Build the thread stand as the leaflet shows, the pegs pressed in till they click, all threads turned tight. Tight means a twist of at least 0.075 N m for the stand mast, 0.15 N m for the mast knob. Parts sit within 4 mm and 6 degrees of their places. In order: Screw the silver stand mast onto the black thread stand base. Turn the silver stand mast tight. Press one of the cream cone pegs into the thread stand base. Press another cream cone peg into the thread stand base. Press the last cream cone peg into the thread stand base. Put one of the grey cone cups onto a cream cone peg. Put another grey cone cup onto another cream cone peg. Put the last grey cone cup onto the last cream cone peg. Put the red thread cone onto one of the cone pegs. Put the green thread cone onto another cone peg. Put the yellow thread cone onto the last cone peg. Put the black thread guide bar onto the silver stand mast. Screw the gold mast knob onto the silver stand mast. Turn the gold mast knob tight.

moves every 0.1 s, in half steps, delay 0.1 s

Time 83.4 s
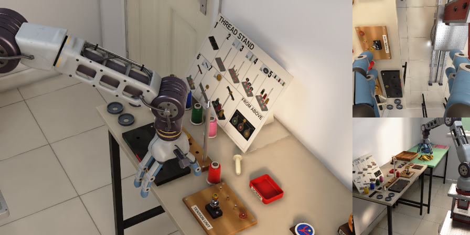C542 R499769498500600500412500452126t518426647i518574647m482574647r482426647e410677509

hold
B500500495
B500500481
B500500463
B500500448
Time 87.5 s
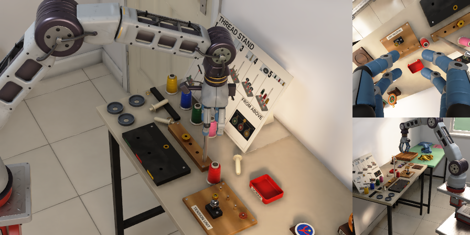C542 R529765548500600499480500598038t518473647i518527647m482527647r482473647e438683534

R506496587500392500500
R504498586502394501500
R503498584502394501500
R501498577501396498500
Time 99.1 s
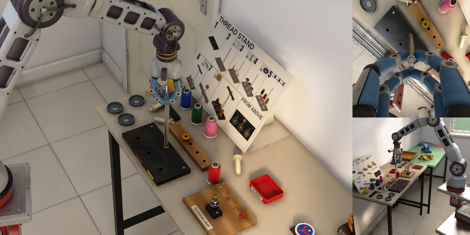C542 R497780589500600500593500462007t518488645i518511645m482505643r482495643e421675550

R485498512500620500500
R488498515500620500500
R494498517502620501500
R498498518502620501500
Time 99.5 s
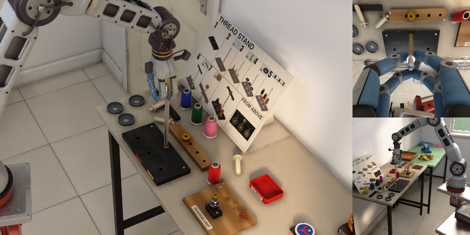C542 R494780591500600500528500404007t518488645i518511645m482505643r482495643e420674551

R500498517500622500500
R505498516500618500500t500519490i500471484m500478487r500522487
R506498513500596500500t500507497i500490496m500492496r500508496
R506498508500564500500t500499500i500500501m500500501r500500501
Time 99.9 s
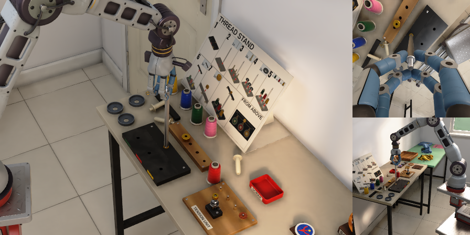C542 R495780595500600500445500416007t518488646i518511646m482505643r482495643e421676553

R501500503500512500500i500501500m500501500r500499500
R495500496500462500500
R493500489500420500500t500500499i500500499m500500499r500500499
R495500484500392500500t500498499i500502499m500502499r500498499
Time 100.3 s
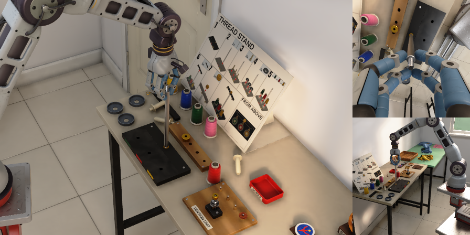C542 R494780595500600500448500415012t518486646i518514646m482507644r482493644e421675552

R498500482500382500500t500494500i500505500m500508501r500492501
R500500481500380500500t500493501i500506500m500510502r500490502
R504500482500378500500t500496501m500509503r500491503
R508500484500378500500t500499501i500502501m500506502r500494502
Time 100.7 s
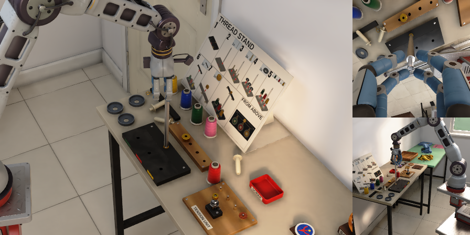C542 R494780592500600500521500402021t518481646i518517646m482513644r482487644e420674551

R511500487500380500500r500496501
R515500488500380500500
R517500493500380500500m500502500
R518500498500380500500
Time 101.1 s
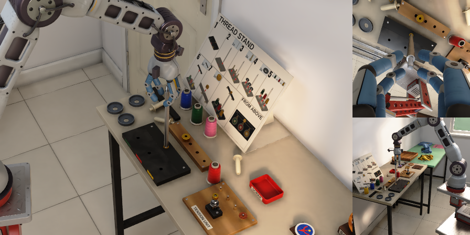C542 R496780589500600500590500455024t518480647i518520647m482519646r482481646e421675550

R519500500499380497500
R518500504499380497500
R516500508500380500500
R513500511500378500500
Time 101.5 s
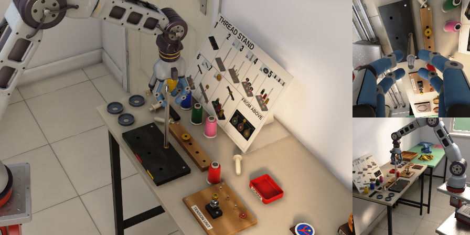C542 R500780589500600500586500552024t518480647i518520647m482520646r482480646e424677550

R510500514500378500500
R507500517498380499500
R504502518498380499500
R500500519500380500500
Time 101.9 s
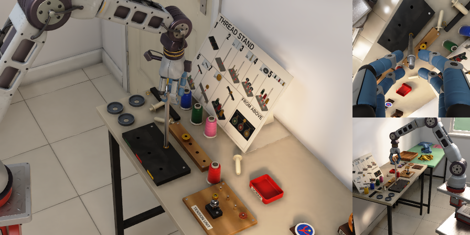C542 R503780592500600500513500599024t518480647i518520647m482520646r482480646e426679552

R496500518500380500500
R490500516500380500500
R487500514500380500500
R485498512500380500500t500502500i500498500m500499501r500501501
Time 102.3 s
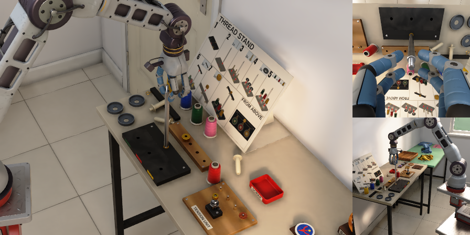C542 R502780595500600500439500579024t518480647i518520647m482520646r482480646e426679554

R485500507500378500500t500505500i500494500m500496501r500504501
R484500503500382500500t500505500m500496500r500505500
R485500501501404498500t500505500i500494500m500494500r500506500
R487500500501432498500t500505500i500496500m500494500r500506500
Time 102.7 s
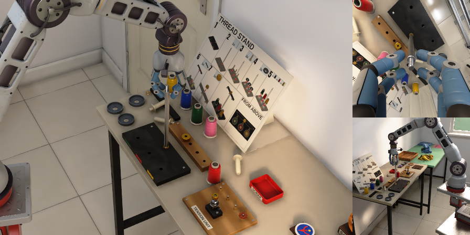C542 R498780597500600500400500493014t518484647i518515647m482517647r482484647e423677554

R494500498500464500500m500495500
Rt500510496i500485494m500487494r500514494
Rt500519490i500471484m500475486r500526485
R500500500500500500500t500520489i500469482m500475485r500525484
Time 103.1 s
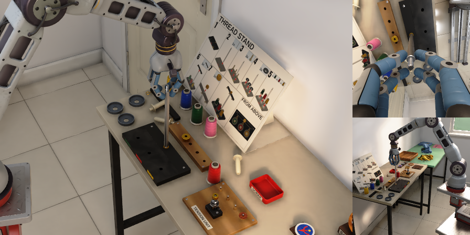C542 R497780597500600500405500470009t518487647i518512647m482507644r482494644e423677554

Rt500517491i500474486m500483491r500517490
R500498500500504500500t500519490i500471484m500481489r500519489
R504498501500526500500t500522488i500468480m500477486r500522486
R508498501500552500500t500523487i500466479m500475485r500524485
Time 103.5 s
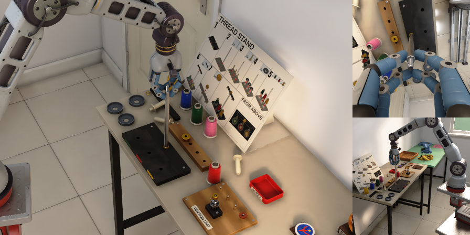C542 R497780597500600500404500473007t518488646i518511646m482506643r482496643e423677554

R513498500500582500500
R516498497500606500500t500523487i500466478m500475484r500525484
R517498493500618500500i500465478
R516498491499622502500t500524486i500465477r500526483
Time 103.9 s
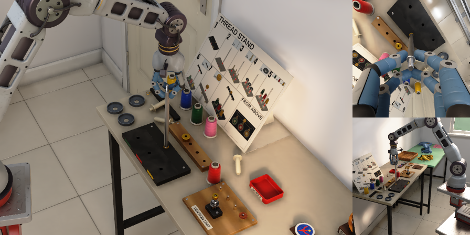C542 R500780597500600500407500538007t518488646i518511646m482505643r482496643e425678554

R513498487499622502500i500464477m500474483
R512498485500620500500
R506498483500620500500
R502498482500620500500i500463476m500473482r500527482
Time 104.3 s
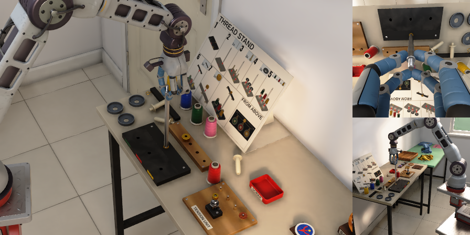C542 R502780594500600500472500596007t518488646i518512646m482505643r482496643e426679553

R498498480500620500500
R496498482500620500500
R491498484500620500500
R488498485500620500500
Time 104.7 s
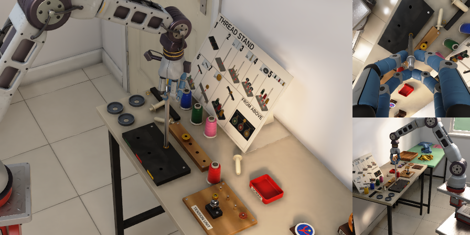C542 R502780590500600500558500582007t518488646i518512646m482505643r482496643e425677551

R485498488502620501500
R484498492502622501500
R482498496502622501500
R481498500499620502500
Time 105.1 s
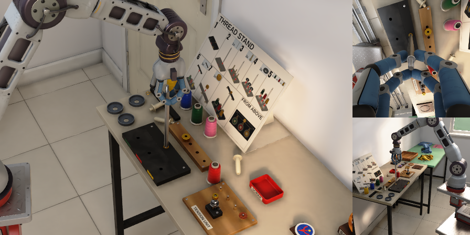C542 R499780588500600500599500517007t518488646i518511646m482505643r482496643e423676550

R484498505499620502500
R484498509502620501500
R485498512502620501500
R488498515500620500500
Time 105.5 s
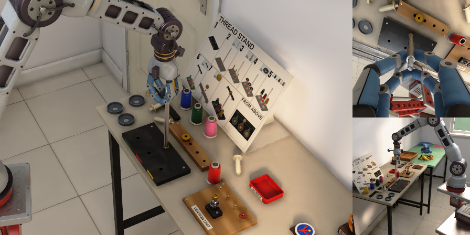C542 R495780590500600500567500426007t518488646i518511646m482505643r482496643e420674550

R494498517500622500500
R496498518500622500500
R500498517502620501500
R505498516502616501500t500519490i500472484m500479488r500521488
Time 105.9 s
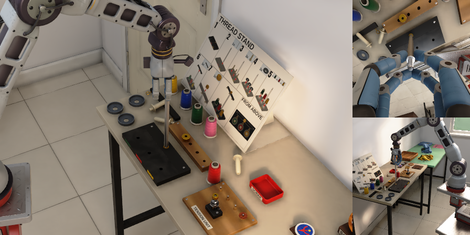C542 R494780593500600500483500401007t518488646i518511646m482505643r482496643e421675552

R506498513500596500500t500507497i500489495m500492496r500508496
R506498508500566500500t500499500i500500501m500500501r500500501
R501498503500512500500i500501500m500501500r500499500
R496500494500462500500
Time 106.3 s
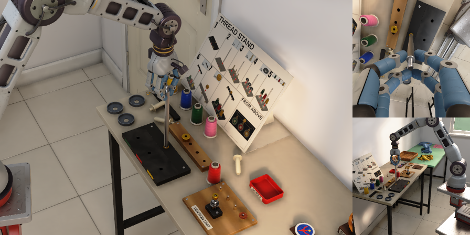C542 R495780596500600500431500428011t518486646i518513647m482507644r482494644e422676553

R493500489501420498500t500500499i500500499m500500499r500500499
R494500485501392498500t500497499i500502499m500502499r500498499
R498500482498380499500t500494500i500507499m500507501r500492501
R500500481498380499500t500494500i500507499m500509502r500490502
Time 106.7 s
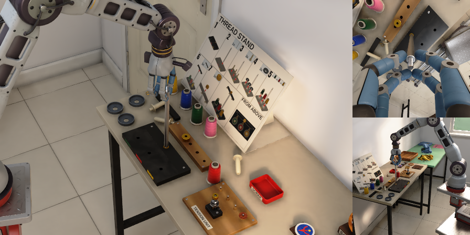C542 R494780593500600500488500401014t518484645i518515646m482508643r482492643e420675551

R504500482500380500500t500497501i500505500m500509503r500490503
R508500484500380500500i500502501m500506502
R511500487500380500500i500500501
R515500488498378499500m500502501r500498501
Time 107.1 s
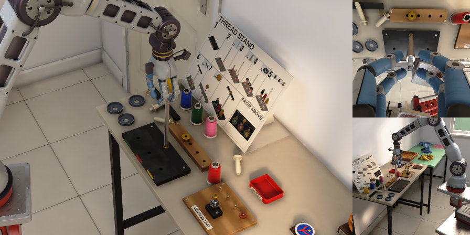C542 R495780589500600500570500428025t518480646i518521646m482518646r482482646e421674550

R517500493498378499500
R518500498500380500500
R517500500500380500500m500501500r500499500
R518500504500380500500
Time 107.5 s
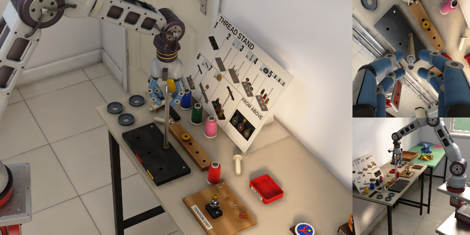C542 R499780588500600500600500510024t518480647i518520647m482519647r482481647e423676550

R516502508500380500500
R515500512500380500500
R510500514500380500500
R507500517501378498500
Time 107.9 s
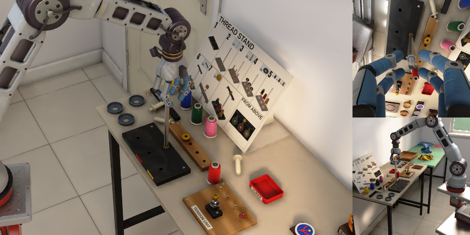C542 R502780590500600500555500584024t518480647i518520647m482520647r482480647e426678551

R502500518501378498500
R500500519498380499500
R496500518498380499500
R492500516500380500500
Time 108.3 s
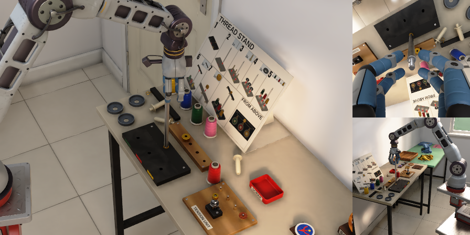C542 R502780594500600500468500595024t518480647i518520647m482520647r482480647e426679553

R489500513500380500500
R485500512500380500500t500502500i500498500m500498500r500502500
R483498507501380498500t500505500i500495500m500495500r500505500
R482500504501384498500i500495500r500505500
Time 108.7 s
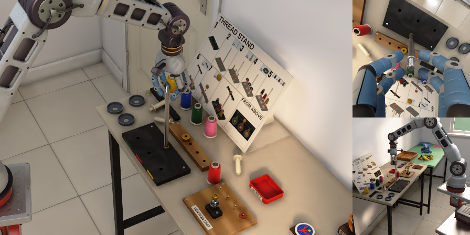C542 R500780597500600500406500534022t518481647i518519647m482519647r482481647e424678554

R485500501500404500500t500505500i500495500m500495500r500505500
R490500499498430499500t501505500i500495500m500495500r500505500
R494500498500462500500t501503499i500495498m500496498r500505498
Rt500511495i500483492m500484493r500517492
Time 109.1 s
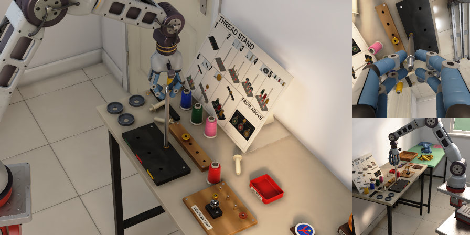C542 R497780597500600500403500475012t518486647i518514647m482514647r482486647e423677554

Rt500521489i500470483m500472484r500528484
Rt500526485i500464477m500468479r500532479
R502498501500504500500m500472482r500528482
R504498501500526500500t500526485i500465478m500472482r500528482
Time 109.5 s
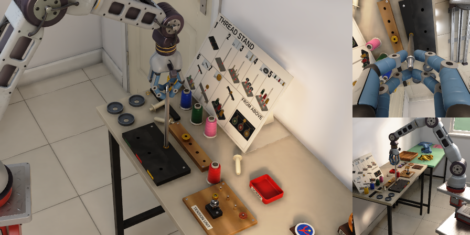C542 R497780597500600500405500470007t519488646i518511645m482505643r482496642e423677554

R508498501500552500500
R513498500500582500500
R516498497500608500500
R517498493500618500500
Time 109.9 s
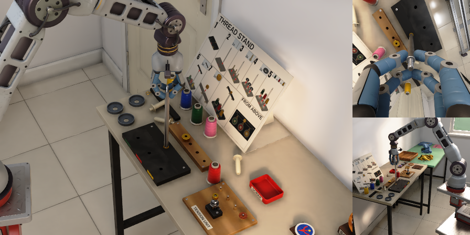C542 R499780597500600500401500517007t519488645i518511645m482505643r482496643e424678554

R516498491499620502500
R513498487499620502500
R512498485500620500500
R506498483500620500500
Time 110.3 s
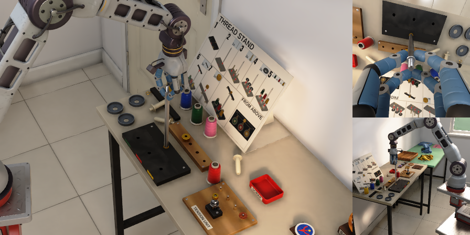C542 R502780595500600500451500587007t519489645i518511646m482505643r482496643e426679553

R502498482500622500500
R500498481500622500500
R496498482500620500500
R491498484500620500500
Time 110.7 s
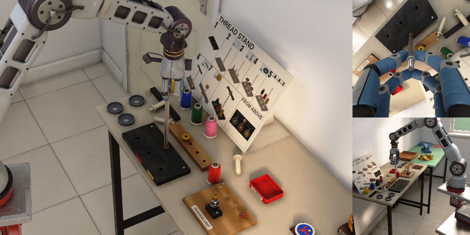C542 R502780591500600500538500592007t519489645i518512646m482505643r482496643e425678551

R488498485502620501500t499525486i501464478
R485498488502620501500
R484498492500620500500i501464478
R482498496499620502500i501464477
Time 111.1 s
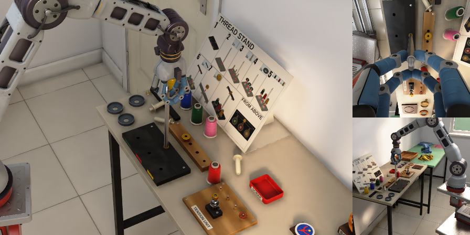C542 R499780589500600500596500528007t518489645i518512646m482505643r482496643e423676550

R481498500502620501500i501464478
R482498504502620501500i501464478
R483498507500622500500i501464478
R486498510500622500500i501464478
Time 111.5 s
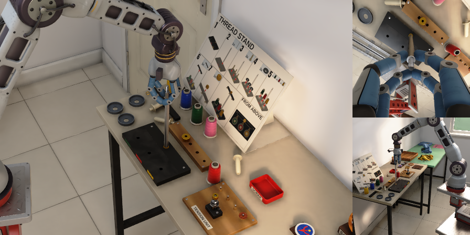C542 R496780589500600500588500452007t518488645i518511646m482505643r482496643e421675550

R489498513502620501500i501465478
R492498516502620501500i501465478
R496498518502620501500i501465478
R500498517500620500500i501465478
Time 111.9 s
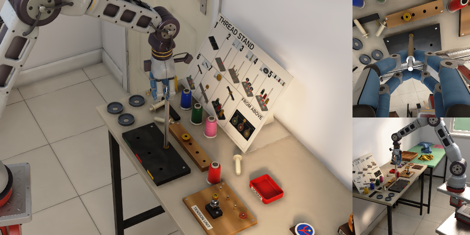C542 R494781592500600500506500400007t518488646i518511646m482505643r482496643e420675551

R505498516500618500500t500520489i501472484m500478487r500522487
R506498515500596500500t500507497i500490496m500492496r500508496
R504498508502566501500t500499500i500500501m500500501r500500501
R499498502500514500500i500501500m500501500r500499500
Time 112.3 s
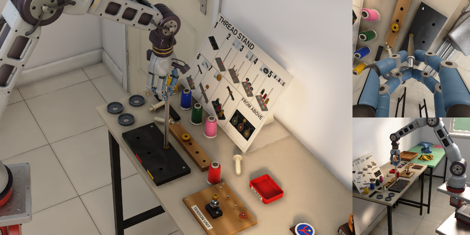C542 R495780595500600500435500424008t518488646i518512646m482506643r482495643e421676553

R495500496500462500500
R493502489500418500500t500500499i500500499m500500499r500500499
R495500484500392500500t500498499i500502499m500502499r500498499
R498500482500382500500t500494500i500506500m500507501r500492501
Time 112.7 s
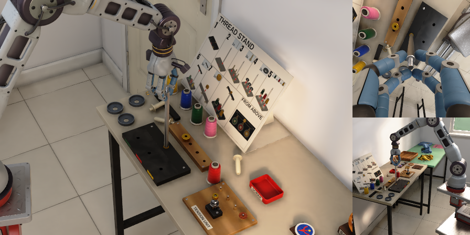C542 R494780594500600500456500410012t518486646i518514646m482508644r482493643e421675552

R500500481500380500500t500493500i500506500m500509502r500490502
R504500482498378499500t500496501m500509503r500490503
R508500484499378497500m500506502
R511500487500380500500t500501501r500496502
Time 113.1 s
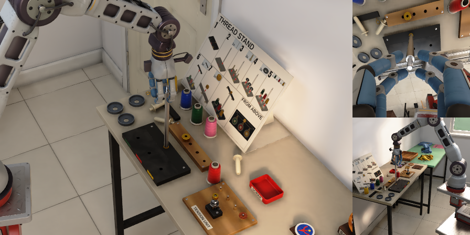C542 R494780591500600500542500409024t518479646i518519646m482516645r482485645e420674550

R515500488500380500500m500502501
R517500493500380500500
R518500498500380500500r500499500
R518500502498380499500
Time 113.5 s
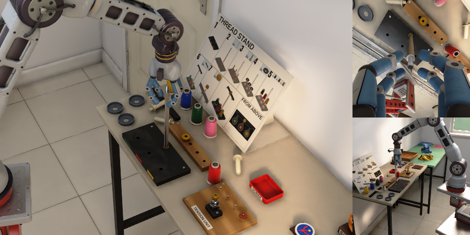C542 R497780588500600500597500476024t518480647i518520646m482519647r482481647e422675550

R518500504498380499500
R516500508500378500500
R515500512500378500500
R510500514500380500500
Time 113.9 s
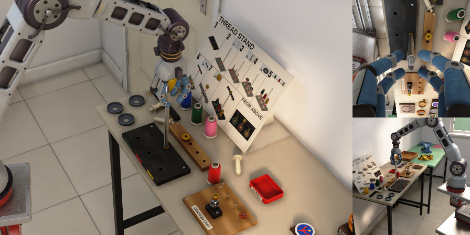C542 R501780589500600500571500570024t518480647i518520646m482520647r482480647e425678551

R507500517500380500500
R502500518500380500500
R500500519500380500500
R496500518501380498500
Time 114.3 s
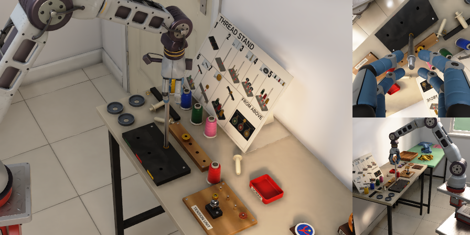C542 R502780593500600500490500600024t518480647i518520646m482520647r482480647e426679553

R492500516501380498500
R487500513498380499500
R486500510498378499500t500502500i500499501m500498500r500502500
R483500507500378500500t500506500i500496501m500495500r500505500
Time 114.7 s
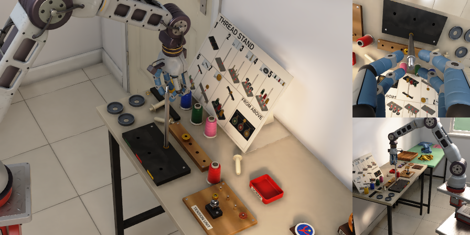C542 R501780596500600500416500554023t518480647i518520646m482520647r482480647e425679554

R484500505500384500500i500496500m500495500
R485500501500406500500t500506500i500494500m500495500r500505500
R490500499500432500500t500504500i500494500m500495500r500505500
R494500498500462500500t500501500i500499500m500499500r500501500
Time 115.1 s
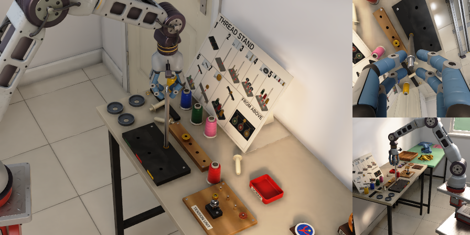C542 R497780597500600500402500481013t518486647i518515647m482514647r482485647e423677554

Rt500508496i500489495m500489495r500511495
Rt500518491i500476487m500476487r500524487
Rt500524486i500468481m500469481r500531481
R500498500500504500500t500526485i500466478m500472481r500528482
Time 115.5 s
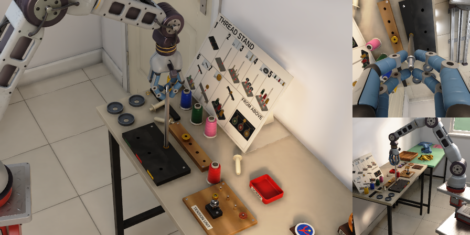C542 R497781597500600500405500470008t518488646i518513646m482506643r482494643e423677554

R504498501500526500500t500527485i500465478m500471481r500528482
R508498503500552500500
R513498500500582500500
R515498499500608500500
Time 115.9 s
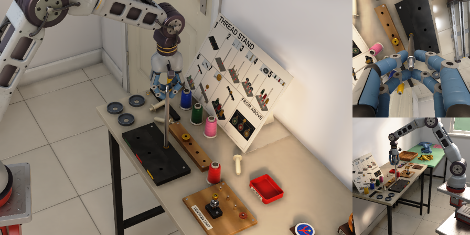C542 R498781597500600500400500497007t518489646i518512645m482505643r482495643e424678554

R516498495500618500500
R516498491500620500500
R513498487500620500500
R509498486500620500500
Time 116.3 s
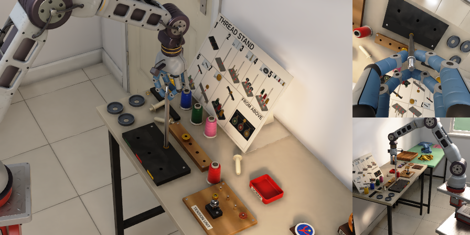C542 R501781595500600500433500574007t518489646i518512645m482505643r482495643e426679554

R506498483502622501500
R504498482502622501500
R500498483500620500500
R495498484500620500500
